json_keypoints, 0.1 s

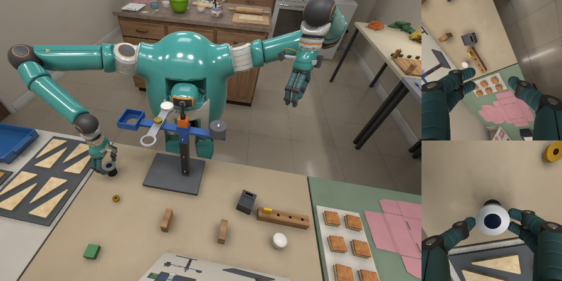R 302 -342 61, 1 1 -100, 92 -39 0, 48, tips 0 -33 145, 12 33 147, -12 32 147. L 339 352 424, 20 1 -98, -70 71 -14, 50, tips 0 34 145, 12 -33 147, -12 -33 147. Base. Camera 870 26 805, -68 8 -73, 7 100 4
{"right": {"points": [300.9, -342.4, 181.4, 270.3, -328.4, 61.3, 333.0, -354.8, 61.6], "thumb": [0.0, -33.0, 145.1], "index": [11.5, 32.5, 146.5], "middle": [-11.5, 31.8, 146.5]}, "left": {"points": [314.1, 351.0, 541.5, 314.3, 376.9, 419.3, 362.7, 327.8, 428.8], "thumb": [0.0, 33.9, 145.4], "index": [11.5, -32.6, 147.1], "middle": [-11.5, -32.9, 146.8]}, "base": [0.0, 0.0, 0.000]}

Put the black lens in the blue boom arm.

{"right": {"points": [300.7, -342.3, 181.5, 277.3, -331.3, 61.4, 325.7, -351.8, 61.5], "thumb": [0.0, -21.8, 143.2], "index": [11.5, 23.2, 145.2], "middle": [-11.5, 22.8, 145.2]}, "left": {"points": [314.0, 351.0, 541.5, 314.3, 376.9, 419.3, 362.6, 327.8, 428.8], "thumb": [0.0, 34.1, 145.5], "index": [11.5, -32.0, 147.1], "middle": [-11.5, -33.2, 146.8]}}
